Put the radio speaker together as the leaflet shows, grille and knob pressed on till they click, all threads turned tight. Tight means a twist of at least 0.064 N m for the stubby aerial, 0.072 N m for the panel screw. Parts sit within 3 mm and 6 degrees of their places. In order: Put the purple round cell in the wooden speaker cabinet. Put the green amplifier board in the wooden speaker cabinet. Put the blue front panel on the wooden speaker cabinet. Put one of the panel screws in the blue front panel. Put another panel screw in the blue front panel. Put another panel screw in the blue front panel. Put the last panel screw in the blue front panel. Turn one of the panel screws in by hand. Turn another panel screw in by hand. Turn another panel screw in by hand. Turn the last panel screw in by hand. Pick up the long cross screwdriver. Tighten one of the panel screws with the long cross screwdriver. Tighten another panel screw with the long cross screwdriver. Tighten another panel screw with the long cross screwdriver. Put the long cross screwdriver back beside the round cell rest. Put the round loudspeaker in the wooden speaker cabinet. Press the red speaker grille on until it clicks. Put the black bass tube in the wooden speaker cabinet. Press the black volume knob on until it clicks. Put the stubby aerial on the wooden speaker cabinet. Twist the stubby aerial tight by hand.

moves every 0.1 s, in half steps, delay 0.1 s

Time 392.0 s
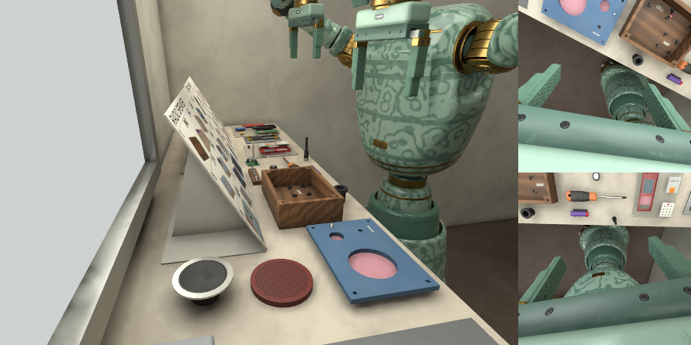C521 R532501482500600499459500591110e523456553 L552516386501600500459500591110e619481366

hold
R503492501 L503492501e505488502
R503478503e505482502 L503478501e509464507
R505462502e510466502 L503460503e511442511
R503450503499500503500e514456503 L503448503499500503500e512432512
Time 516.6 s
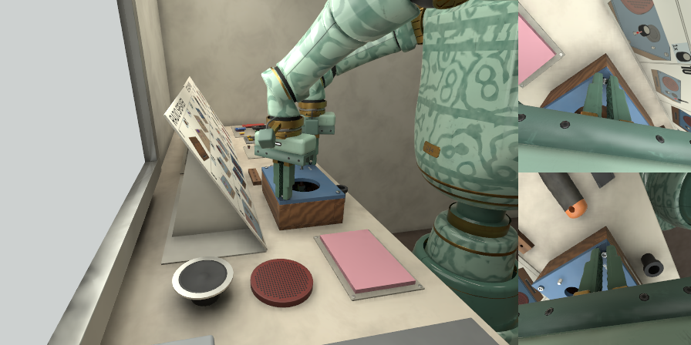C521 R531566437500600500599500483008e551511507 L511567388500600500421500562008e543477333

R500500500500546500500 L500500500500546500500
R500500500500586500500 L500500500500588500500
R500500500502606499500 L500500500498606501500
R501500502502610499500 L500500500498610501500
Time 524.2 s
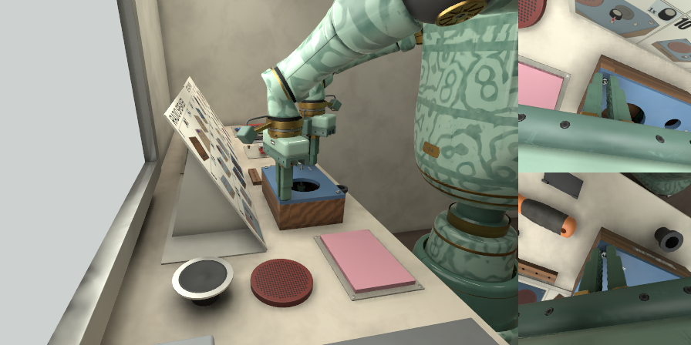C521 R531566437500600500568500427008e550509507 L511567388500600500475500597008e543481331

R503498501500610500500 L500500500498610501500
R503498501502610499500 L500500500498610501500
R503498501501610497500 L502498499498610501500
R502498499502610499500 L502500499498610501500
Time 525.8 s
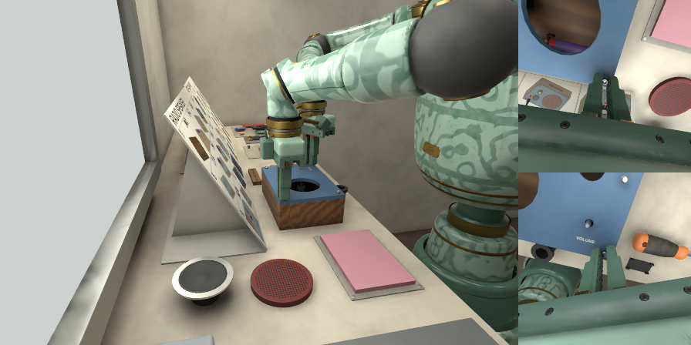C521 R530566437500600500446500584008e546496506 L511567388500600500507500400008e547498327

R503500501501610497500 L502500499498610501500
R503500501502610499500 L502500499498610501500
R503500501503610501500e497492499 L502500499500610500500
R503500501502610499500 L502500499499610498500
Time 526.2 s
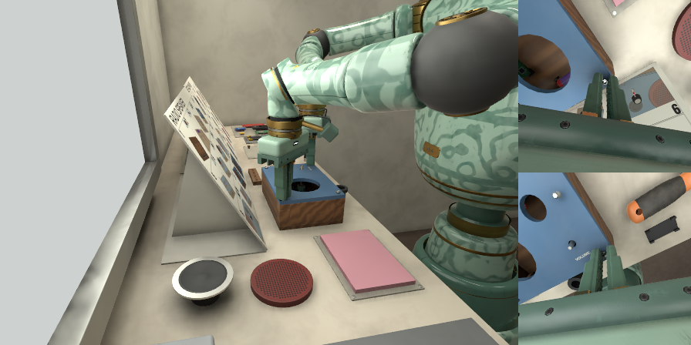C521 R530566437500600500535500594008e545493506 L511567389500600501424500435008e548503326

R503500501502604499500 L502500499497602499500
R503500501500564500500 L502500499498564501500
R503500501500522500500 L501500497500524500500
hold
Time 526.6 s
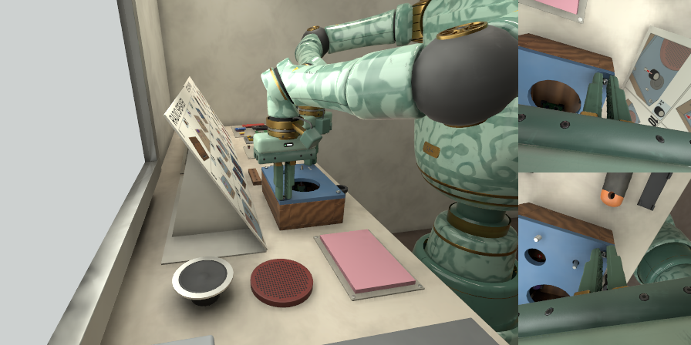C521 R530566437500600499575501566008e544491506 L511567389500600500402500478008e549505327

hold
R503500501502500499510 L502500499500498500510
hold
L502498499
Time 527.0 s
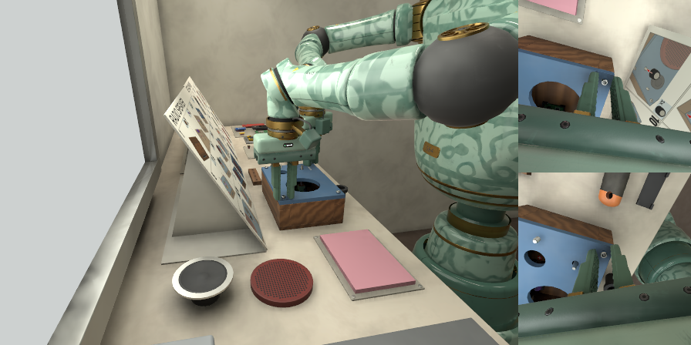C521 R531567437500600500576500565018e544491505 L511567388500600501402500479018e549505327

hold
R500498500500492500500 L500498500500492500500
R500498500498452501500 L500500500500454500500
R502498499498412501500 L501500502500412500500
R502498499500394500500 L503498501500394500500
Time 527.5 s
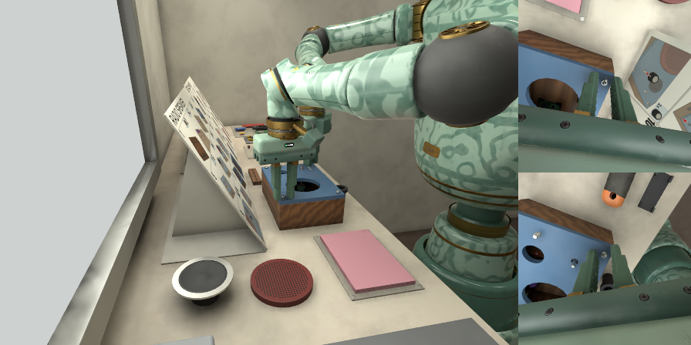C521 R531566437500600500565500576018e544492506 L511567388500600500406500465018e549504326

R502500499500390500500 L500498500501390502500
R500500500498390501500 L499498498501390502500e494478500
R500500500498390501500 L502498499502390499500
R500498500500390500500 L503498501502390499500
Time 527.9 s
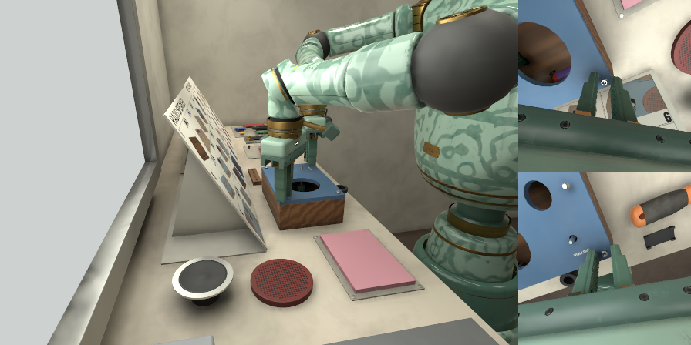C521 R531566437500600500480501598018e546495506 L511567388499600500471500404018e547499326

R500498500500390500500 L500500500500390500500
R502500499498390501500 L500498500500390500500
R503500501498390501500 L503498501500390500500
R500498500498390501500e505520502 L501498502502390499500
